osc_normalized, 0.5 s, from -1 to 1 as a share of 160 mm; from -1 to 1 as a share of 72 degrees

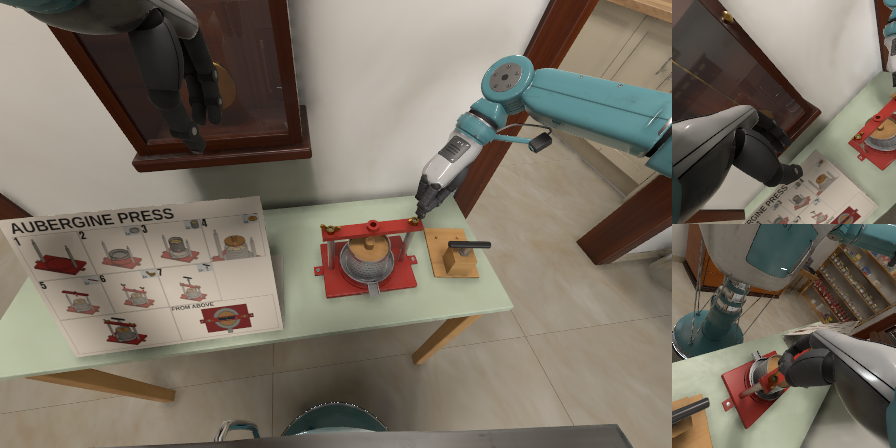R 493 -202 214, 0 0 -100, -50 87 0, 0, tips 25 72 102, 22 77 125, 5 37 75. L 398 124 452, 0 0 -100, -100 0 0, 32, tips 15 -23 125, 21 -70 126, 4 -70 125. Base. Head -2 52. Camera 149 -3 602, 62 -2 -79, -4 -100 0

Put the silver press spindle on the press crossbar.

[-0.025, -0.138, 0.019, -0.003, 0.000, -0.341, 0.30, -0.037, -0.161, 0.058, 0.000, 0.000, 0.000, -0.006, 0.152, 0.171, 0.000, 0.000, 0.000, 0.000, 0.000, 0.000, 0.33, 0.000, 0.000, 0.000, 0.000, 0.000, 0.000, 0.000, 0.000, 0.000, 0.000, 0.000, 0.000, 0.000, 0.000]
